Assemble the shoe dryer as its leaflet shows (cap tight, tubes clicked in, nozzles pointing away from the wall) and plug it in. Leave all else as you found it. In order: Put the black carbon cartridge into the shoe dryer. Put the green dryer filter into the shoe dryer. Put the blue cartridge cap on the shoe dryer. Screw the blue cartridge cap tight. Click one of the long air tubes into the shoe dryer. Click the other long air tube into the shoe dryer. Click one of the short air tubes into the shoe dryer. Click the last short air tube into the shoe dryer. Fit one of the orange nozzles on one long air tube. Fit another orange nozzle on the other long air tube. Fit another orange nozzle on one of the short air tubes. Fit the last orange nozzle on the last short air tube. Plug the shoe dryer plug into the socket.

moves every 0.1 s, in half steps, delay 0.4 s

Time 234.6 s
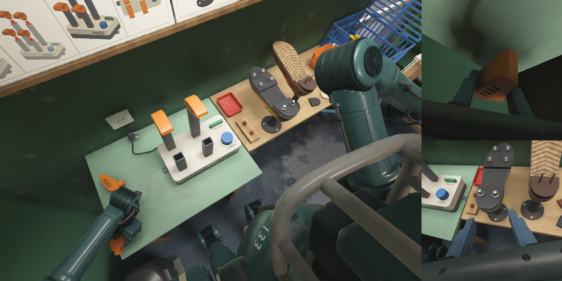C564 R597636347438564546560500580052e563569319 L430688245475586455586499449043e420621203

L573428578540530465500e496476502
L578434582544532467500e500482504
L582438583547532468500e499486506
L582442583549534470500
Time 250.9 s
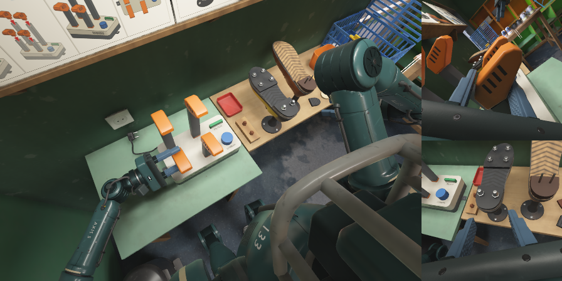C564 R597636347438564546560500580052e563569319 L480651307584500554531582452058e424640205

L451496473498498498500
L431488474497492492500
L420476489494480485482
L421458515491466473500
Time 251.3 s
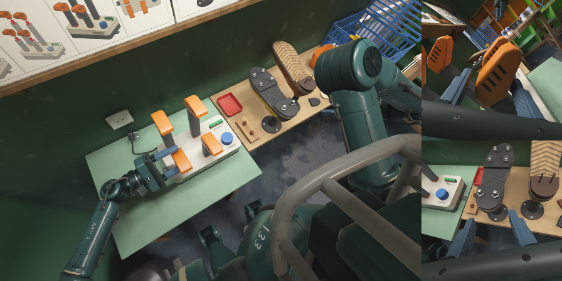C564 R597636347438564546560500580052e563569319 L479651306584500554531582452063e424640204

L422444537488456463500
L421442545485452459500
L419448546485452457500e500480484
L414456542483454456500
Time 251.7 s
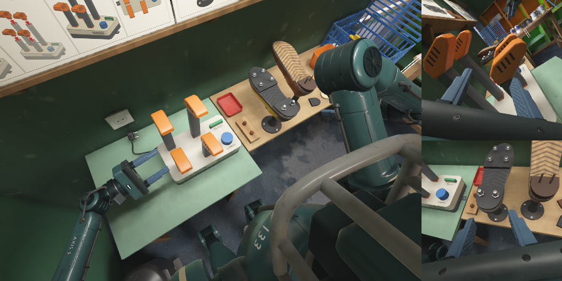C564 R597636347438564546560500580052e563569319 L464647302578495563543578453057e424634196

L408468539483454454500
L401480534482454450500
L399494530482458448500e508532499
L400506526479460444500e513554505
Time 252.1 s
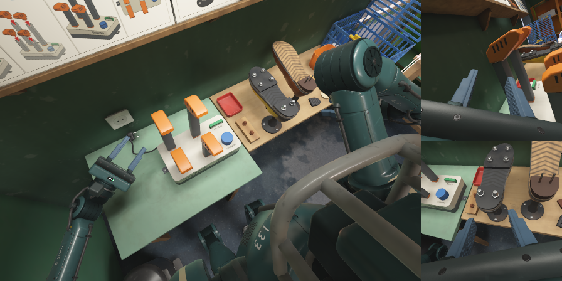C564 R597636347438564546560500580052e563569319 L444634313543484589581550470045e424629191

L400518520479460440500
L407528515479462440500
L415538512479464438500
L425548509478466434500e516556532
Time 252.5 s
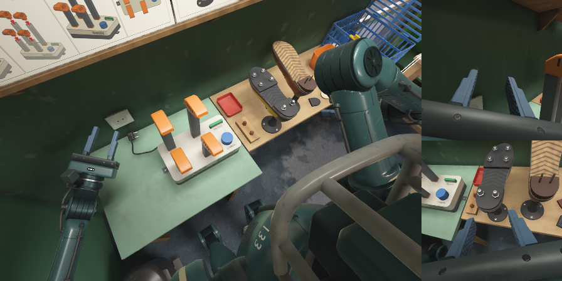C564 R597636347438564546560500580052e563569319 L423632319507489599599512494045e426635191

L438556505478470430500e510538535
L452560504478474430500e506530538
L468566502476476430500
L482568502476480430500
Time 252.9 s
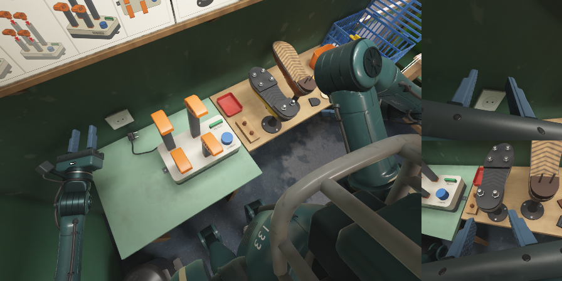C564 R597636347438564546560500580052e563569319 L404640322479509597592467523045e429647196

L496568502476484430500e505518544
L511568505476486430500
L523564509476490430500
L532560512476494430500
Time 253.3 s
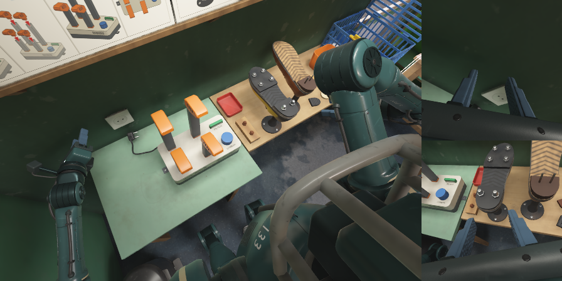C564 R597636347438564546560500580052e563569319 L396654322474539588557432546045e430652204

L538552516476498432500
L545546521476500434500
L551542526479502436500
L554544532479504442500
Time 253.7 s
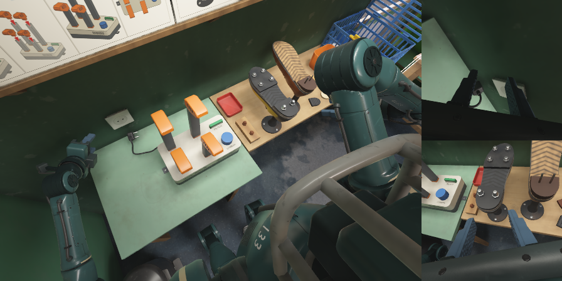C564 R597636347438564546560500580052e563569319 L400667323491561579518423561045e430654212

L548542533485504453500
L534536530491502475500
L519528524
hold
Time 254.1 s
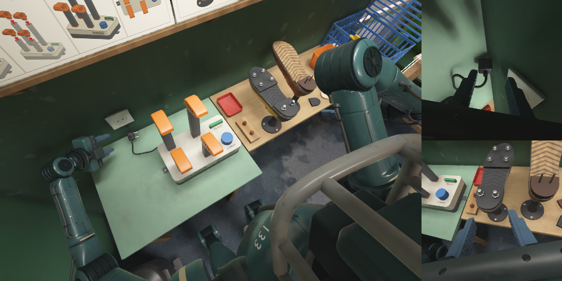C564 R597636347438564546560500580052e563569319 L410677327525570567482435574045e432655226

L500502502
hold
hold
L507512509502502498500
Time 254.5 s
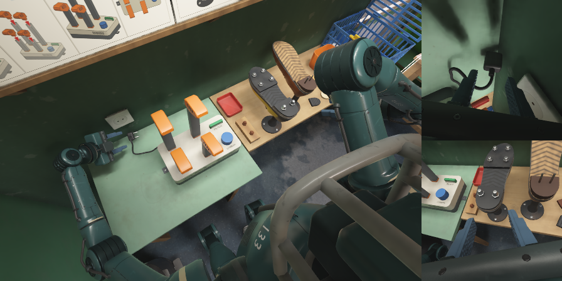C564 R597636347438564546560500580052e563569319 L416684333537568563473444578045e435656237

L514522520502504496500
L519526526502504496500
L517526524502502496500
L515524522
L512520521
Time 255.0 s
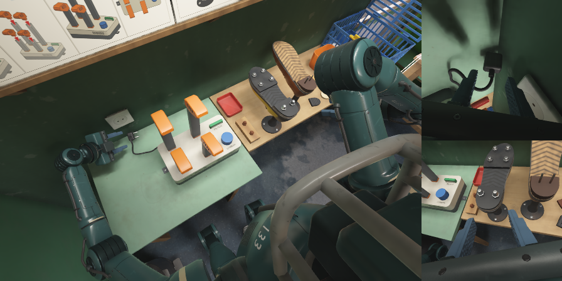C564 R597636347438564546560500580052e563569319 L417686335538568563473443578045e436656239

L510516515
L509514511
hold
hold
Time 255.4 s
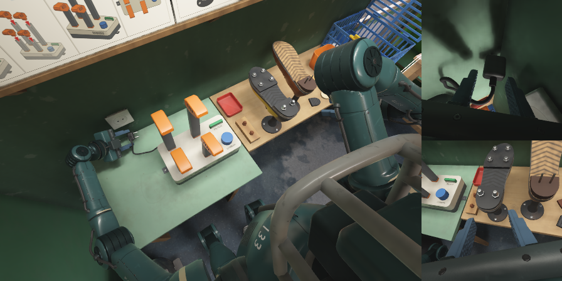C564 R597636347438564546560500580052e563569319 L420690339541566563472443578045e439657243

L500500500500500500477
hold
L500500500
L500502498498500500500
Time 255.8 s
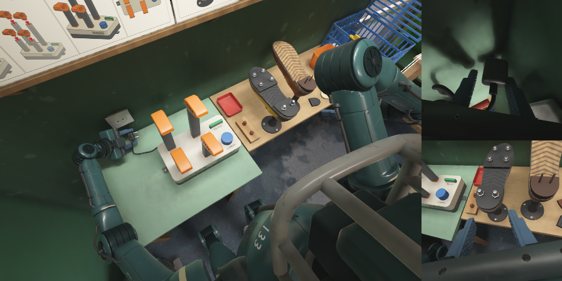C564 R597636347438564546560500580052e563569319 L422693342541566563472443577045e440657245

hold
hold
L499500490496496498500
L500496480493490495500
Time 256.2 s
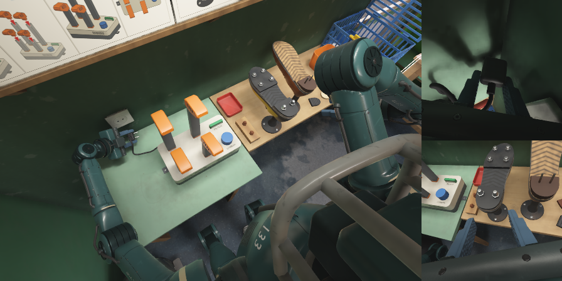C564 R597636347438564546560500580052e563569319 L422693342541566563472443578035e440657245

L499496478489482489500
L496496480484476486500
L494496479480474486500
L493498477480474486500
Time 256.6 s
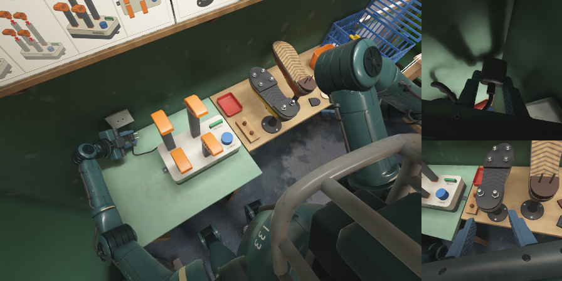C564 R597636347438564546560500580052e563569319 L422693340540567562470445578035e440657244

L495502476480474484500
L495504474480474484500
L497502476482476486500
L497502478485480490500
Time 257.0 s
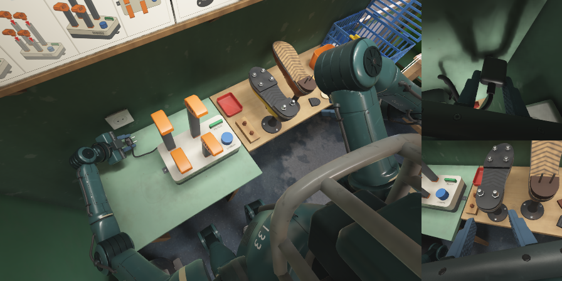C564 R597636347438564546560500580052e563569319 L421692335535572560449461577035e438659238

L498502484489486493500
L499502492493492495510
L500500496498496496508
hold
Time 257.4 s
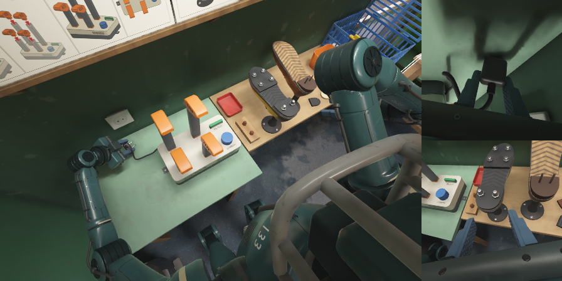C564 R597636347438564546560500580052e563569319 L420693330531577556432477570035e437659234

hold
L500502500
L498508498506502495500
L494514499513504488500
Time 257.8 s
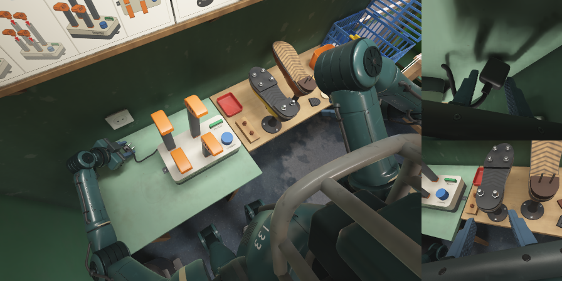C564 R597636347438564546560500580052e563569319 L420693328531578555429481568043e437659233

L492516497515504486500
L494514497515504488500
L498510498509504493500
hold
hold
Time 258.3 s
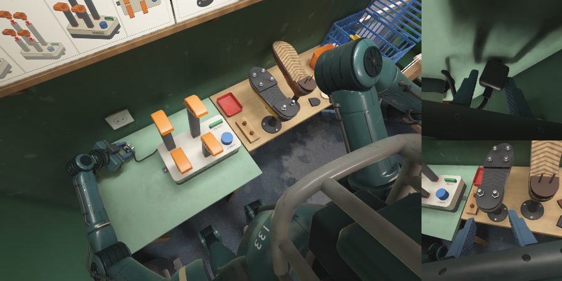C564 R597636347438564546560500580052e563569319 L419695328536572559429481568043e438661233

L500498500500498500490
L498498500500498500490
L498500498500500500479
hold
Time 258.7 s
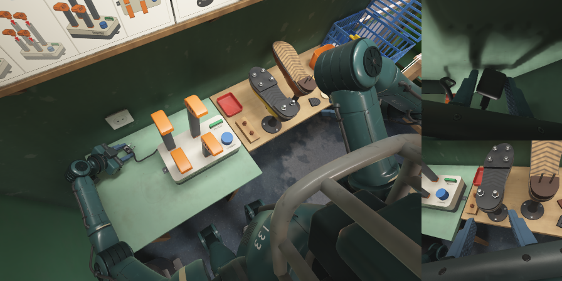C564 R597636347438564546560500580052e563569319 L419696328541567562430480568043e438662233

L500500500
hold
hold
hold
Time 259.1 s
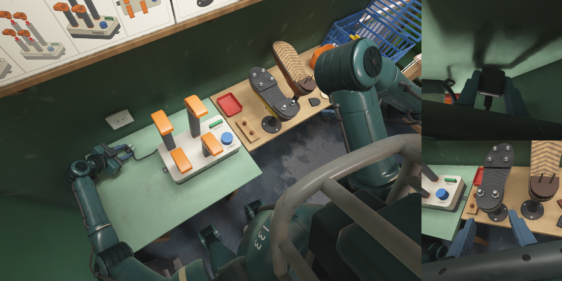C564 R597636347438564546560500580052e563569319 L419696328541567562429480568036e438662233

L500478500500502502500
L500458498499504508500
L501462492499514528500
L504482485500524548500
L502496484499530559500
L502502484497532563500
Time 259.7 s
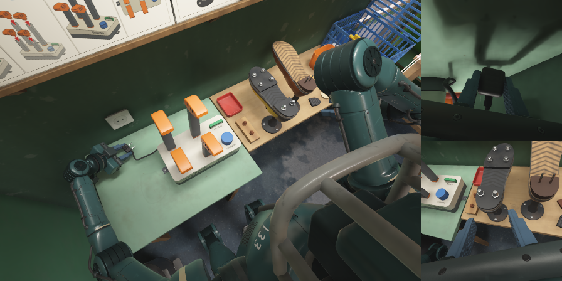C564 R597636347438564546560500580052e563569319 L418693328540568562430479568035e438661233

L502502484497532565500
L500500482497532565500
L500500484497532565500
L502500486497532565500
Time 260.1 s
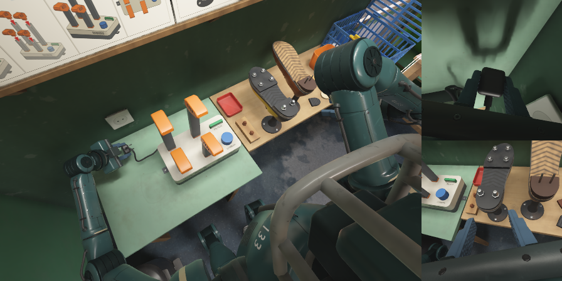C564 R597636347438564546560500580052e563569319 L419690324520582554461456581035e434658227

L502500486497532565500
L500498486497532565500
L502498486495532565500
L504500485495532565500
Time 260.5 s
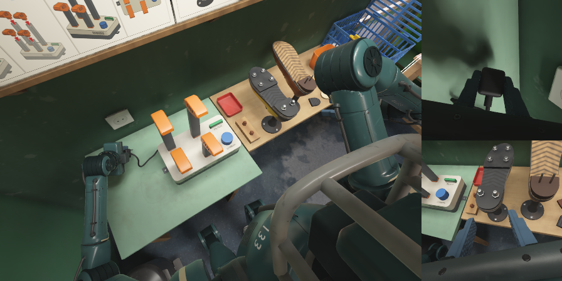C564 R597636347438564546560500580052e563569319 L419690321490586551507450586035e432656220

L505498487497532565500
L503498488497532565500
L503502490497528559500
L503506492498524549500
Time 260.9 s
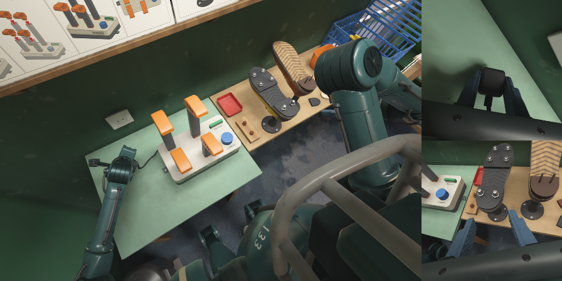C564 R597636347438564546560500580052e563569319 L420690318464575555549466580035e430654215

L501516494497516530500
L500522496500506516500
L496518498501502506500
L496510500500500502500
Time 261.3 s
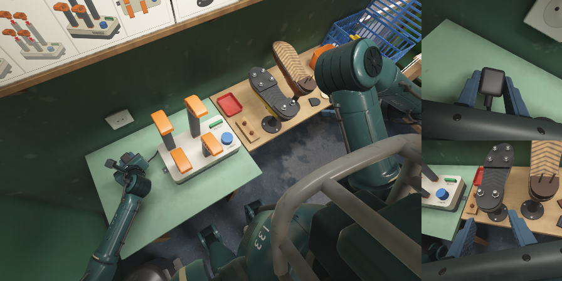C564 R597636347438564546560500580052e563569319 L421689316448557563575494566035e430654209

L496504500
hold
L498502500500500500508
hold
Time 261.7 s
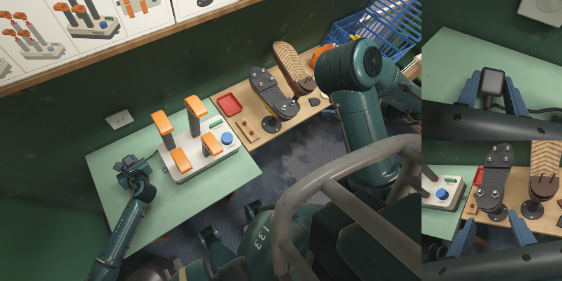C564 R597636347438564546560500580052e563569319 L421692315447554565577500563035e431655208

L498502500
hold
L498504502
hold
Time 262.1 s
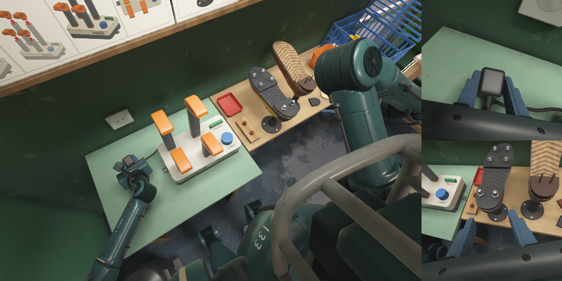C564 R597636347438564546560500580052e563569319 L421692315446554565577500564036e431655209

L498502500
hold
L498502500
L498504502496500496500
L498504502487500489500
L498502502482500486500
L498504500480500484500
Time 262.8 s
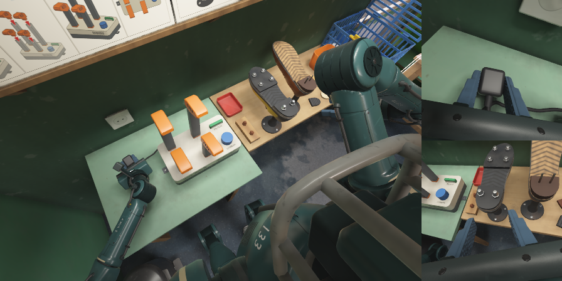C564 R597636347438564546560500580052e563569319 L421693315446554565577500564036e431655209

L498504500480500484500
L498504502480500484500
L500504502480500484500
L500506500480500484500
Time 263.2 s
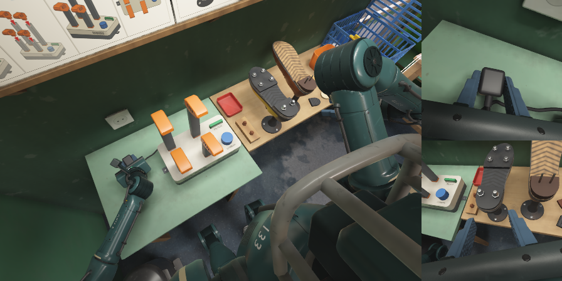C564 R597636347438564546560500580052e563569319 L421693316450563560577500564036e430654211

L500506498480500484500
L500508498480500484500
L500508498480500482500
L500508498478500482500
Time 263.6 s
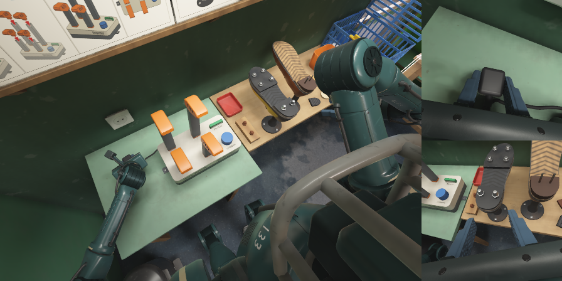C564 R597636347438564546560500580052e563569319 L421694316460578548577500564036e428651218

L500510498478500484500
L502510498480500484500
L502508496480500484500
L500508496478500482500
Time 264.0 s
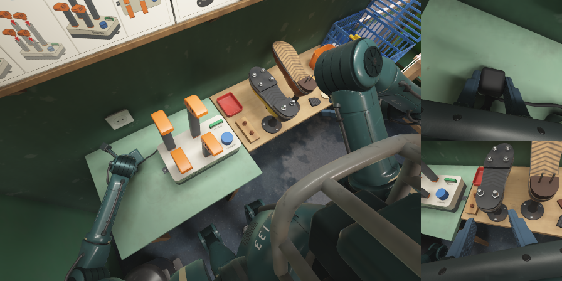C564 R597636347438564546560500580052e563569319 L421695316471589535577499564036e428649224

L500508498478500482500
L500508498480500484500
L500506498485502490500
hold
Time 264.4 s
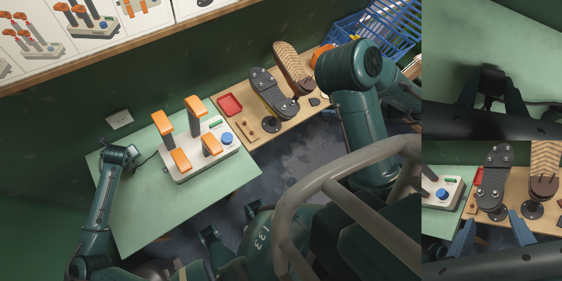C564 R597636347438564546560500580052e563569319 L421695315481596523577500564036e429648229

hold
L500498500
L498494500509500507500
L496488500520498516500
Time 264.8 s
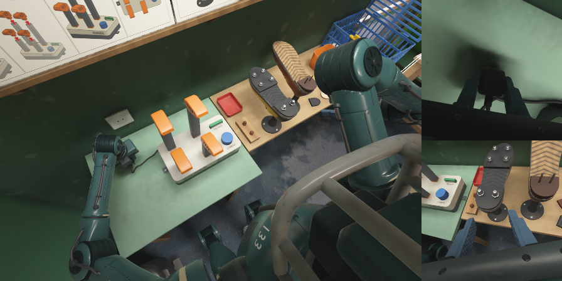C564 R597636347438564546560500580052e563569319 L421696315493599509577500564036e430647237

L496486500531498525500
L496490500540500532500
L498494500545500537500
L500496500545500539500
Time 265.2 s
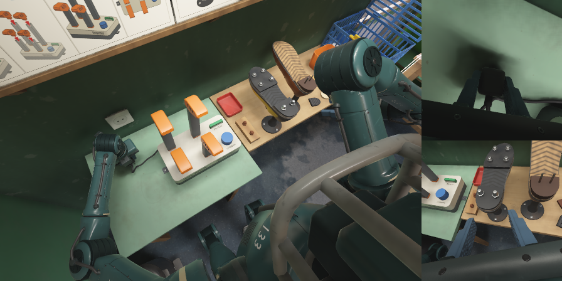C564 R597636347438564546560500580052e563569319 L421696315490599513577500564036e429647233

L500496500545500537500
L500498500545502537500
L502500500542502535500
L504500498540500534500
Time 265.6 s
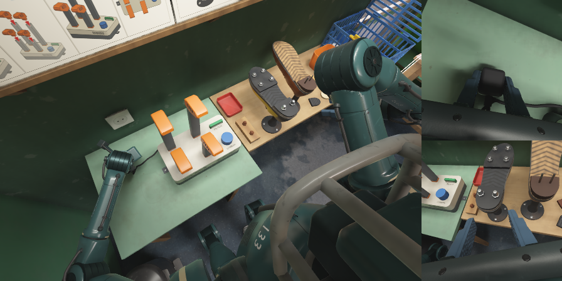C564 R597636347438564546560500580052e563569319 L420694315466585540576500565036e428650219

L502502498529500525500
L502508498518500516500
L498508498509500509500
hold
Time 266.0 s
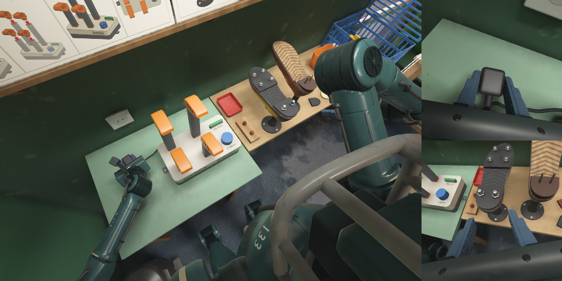C564 R597636347438564546560500580052e563569319 L421693315447555564577500564036e431655209

hold
L496506500498498500509
hold
hold
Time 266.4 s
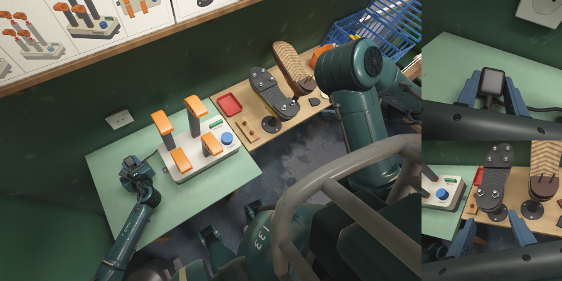C564 R597636347438564546560500580052e563569319 L421693315442541570577500564036e433657207

hold
L496504500
hold
hold
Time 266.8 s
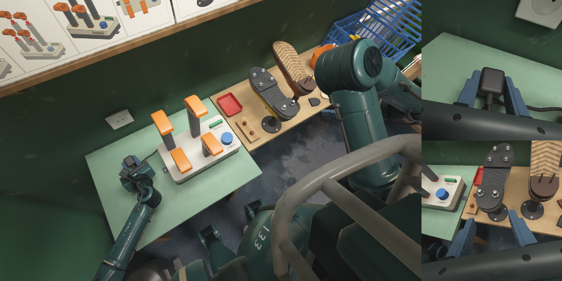C564 R597636347438564546560500580052e563569319 L421693315442541570577500564036e433658207

hold
L496506498
L496506500491498493500
L496506500482498486500
L496506500480500484500
L498508500480500484500
L498508498480500484500
L498508498480500482500
